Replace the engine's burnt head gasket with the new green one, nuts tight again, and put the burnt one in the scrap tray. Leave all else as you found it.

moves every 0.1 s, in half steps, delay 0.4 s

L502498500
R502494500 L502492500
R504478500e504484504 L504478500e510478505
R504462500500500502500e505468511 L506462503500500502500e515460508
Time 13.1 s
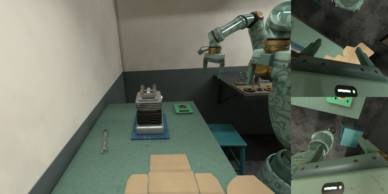C522 R595564471499600500464499593110e660492498 L603552375500600500537500407110e641505314

R506450503e503458508 L506450503e519452510
R504450502e501458506 L502452500e517454512
R500458500e497460508 L498458498e513458509
R498460498e495460508 L498460500e511460509
R500462498e493460507 L500462500e511462509
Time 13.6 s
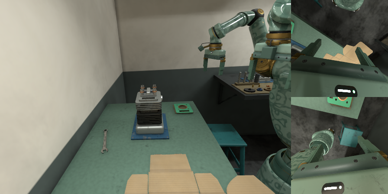C522 R596558471498600500464499593110e661488499 L604546376499600500537500407110e643500315

R500466500e491462507 L500466500e509464507
R498476500500500500500e487466509 L498476498500500500500e506470505
R498490500e489482507 L496492498e502486502
Re496498504
R500500498
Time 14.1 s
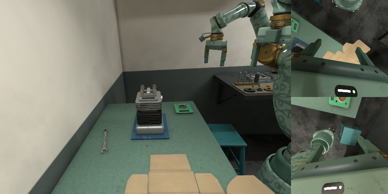C522 R596546471499600500464499593110e660477501 L604534376499600500537500407110e647488318

R500498498500500500500
hold
hold
B501500498
B504500496
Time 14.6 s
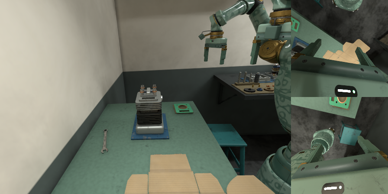C522 R595545470499600500464499593110e658472502 L603532375499600500537500407110e647484318

B507500493
L500500500500500498500 B509499491
R500498500 L500500500 B511499488
B513499486
B516500483
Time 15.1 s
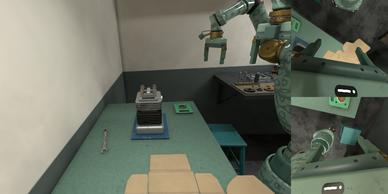C522 R595544471499600500465499594110e658472502 L602532376499600500536500407110e645484318

B518499481
B520499479
B522499478
B523499476
B525498474
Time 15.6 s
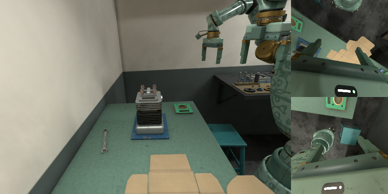C522 R591544475499600501471499596110e657472502 L593532379500600500531500405110e632484320

B526498472
B527498471
B528498471
B529498470
B530498469
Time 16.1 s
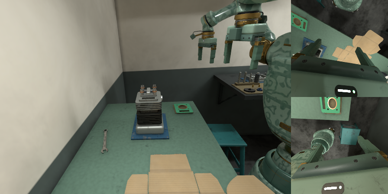C522 R586544482499600501480499598110e654472502 L578532387500600500521500402110e612484323

B530498469
B529498469
B529499469
B529499469
B529498470
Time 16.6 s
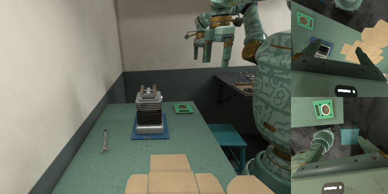C522 R581544491499600501492499600110e650472503 L562532397500600500510500400110e588484330

B528498471
B527498472
B526498473
B524499474
B522499476
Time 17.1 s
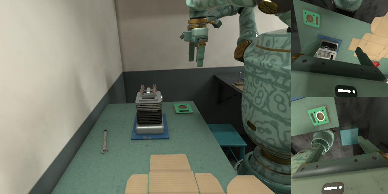C522 R576544500499600501503499600110e647472504 L547532409500600500498500400110e565484340

B521499478
B519499480
B517499482
B515499485
B513499487
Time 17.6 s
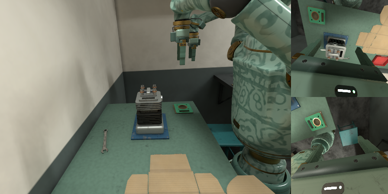C522 R574544507499600501512499599110e645472505 L537532420500600500489500401110e550484348

B510500489
B507500492
B505500495
B503500497
hold
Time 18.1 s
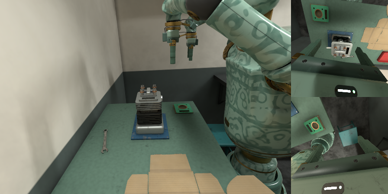C522 R573544513500600501519499598110e643472506 L529532428500600500482500402110e537484356

hold
hold
L492502495500498500487
L481508490500496500460
L464518482500492500460
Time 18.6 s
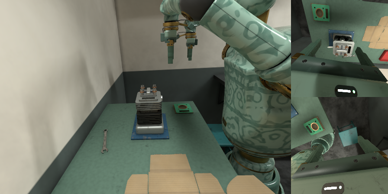C522 R573544514500600501520499598110e643472506 L528532429500600500481500402110e535484358

L446524474500488500460
L435528469500484500460
L431532469500484500482
L439532472500486500500
L452528477500488500500
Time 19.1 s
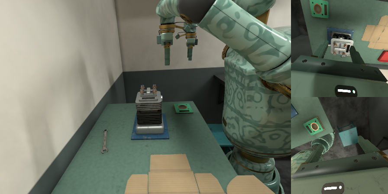C522 R573544514499600501520499598110e643472506 L521536425500600500487500401039e532486354

L471520487500492502500
L488514495
L498506498
L500500498500500500500
hold
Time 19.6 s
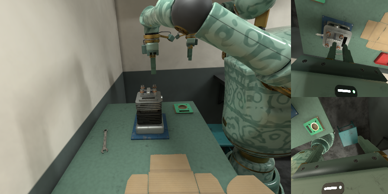C522 R573544514499600501520499598110e643472506 L506544418500600500500500400021e528492350

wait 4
L502498500
hold
hold
hold
L504510498500502500500
L506520497500506500500
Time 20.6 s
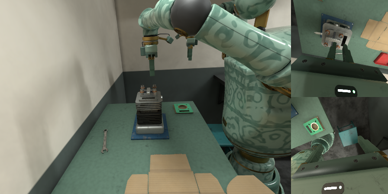C522 R573544514500600501520499598110e643472506 L506545418500600500500500400021e528492350

L509534493500508500500
L509546493500510500500
L507546495500508500500
L502542496500504500500
L502536498
L502532500
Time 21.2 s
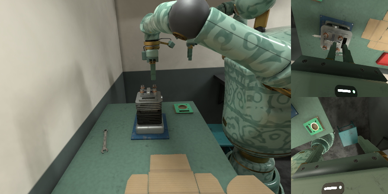C522 R573544514499600501520499598110e643472506 L507551417500600500495500400021e527494348

L500522500
L500514500
hold
hold
hold
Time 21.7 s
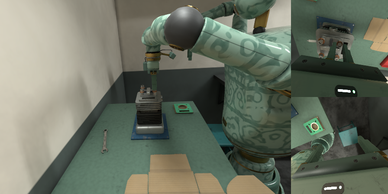C522 R573544514499600501520499598110e643472506 L508562417500600500492500400021e523501347

hold
hold
L502500498500500500479
hold
hold
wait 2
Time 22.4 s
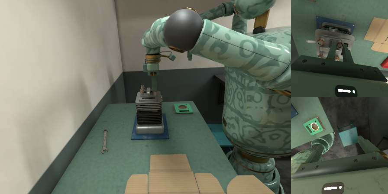C522 R573544514500600501520499598110e643472506 L508563417500600500492500400016e523501347

hold
L500500500500486500500
L500500500500458500500
L500500500500438500500
L500500500500432500500
L500500500500446500500
L500500500500474500500
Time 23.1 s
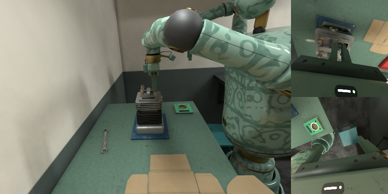C522 R573544514499600501520499598110e643472506 L508563417500600500501500400012e523501347

hold
hold
L500500500500454500500
L500500500500406500500
L500498500500390500500
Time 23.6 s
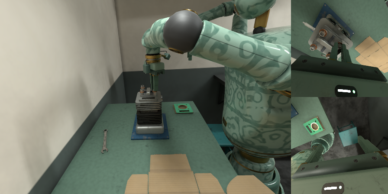C522 R573544514499600501520499598110e643472506 L508563417500600500543500410012e523502347

L500498500500390500500
L500498500500390500500
L500498500498388500500
L502498500498388500500
L502498500500390500500
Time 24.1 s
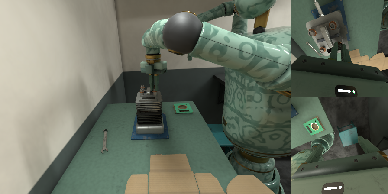C522 R573544514499600501520499598110e643472506 L508563417500600500594500466012e522503346

L502498500500390500500
L502498500500390500500e494512499
L502498500500388500500
L502498500500388500500
L502498500500390500500
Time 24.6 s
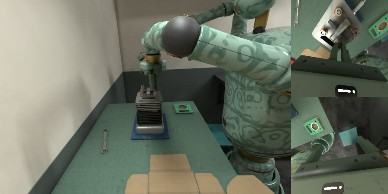C522 R573544514500600501520499598110e643472506 L508563417500600500582500557012e522504346

L502498500500390500500
L502498500498388498500
L502498500500388498500
L502498500500390500500
L502498500500390500500e494522501
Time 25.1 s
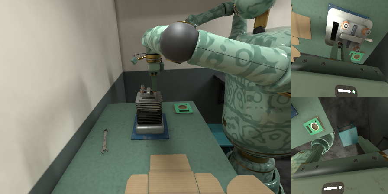C522 R573544514500600501520499598110e643472506 L508563417499600500479500598012e521508346

L502498500500388500500
L502498500500388500500
L502498500500390500500
L502498500500398498510
L502498500500436498509
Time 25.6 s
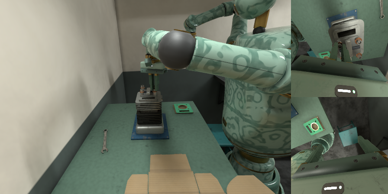C522 R573544514500600501520499598110e643472506 L508563417500600500408500539012e520512346

L502498500500478500500
L500500500
L500500500
hold
hold
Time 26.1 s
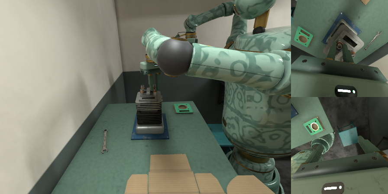C522 R573544514499600501520499598110e643472506 L508562417500600500409500459021e519516346

L502498500500550500500
L500500500500600500500
L500500500500616500500
L502498498500616500500
L500498498502616500500
L500500500502616500500
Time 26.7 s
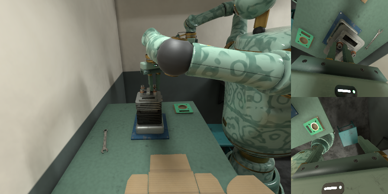C522 R573544514500600501520499598110e643472506 L508562417500600500403500474021e519515346

L500500500500616500500
L502498500500616500500
L502498500502616500500
L500500498502616500500
L500498498500616500500
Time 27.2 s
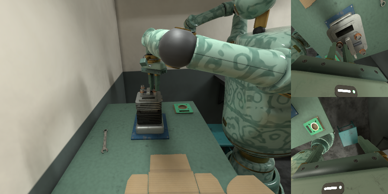C522 R573544514500600501520499598110e643472506 L508563417500600500443500582021e520509346

L500498500500618502500
L502500500502618500500
L502498500502616500500
L500498498500616500500
L500500500500616500500
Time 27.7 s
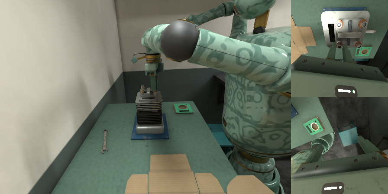C522 R573544514500600501520499598110e643472506 L508562417500600500548500588021e522506346

L502500500500616500500
L500498500502616500500
L500498500502616500500
L500498498500616500500
L502500498500618500500
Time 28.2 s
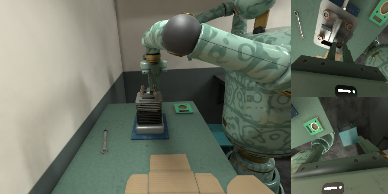C522 R573544514500600501520499598110e643472506 L508563417500600500600500495021e523503347

L502500500500618500500
L500498500500616500500
L500498500500608500500
L500500500500566500500
L500500498500522500479
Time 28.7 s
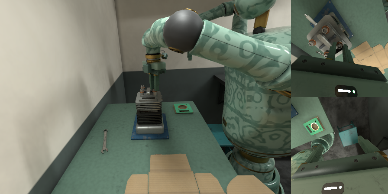C522 R573544514499600501520499598110e643472506 L508562417500600500549500413021e523502347

hold
hold
hold
L502498500500500500500
hold
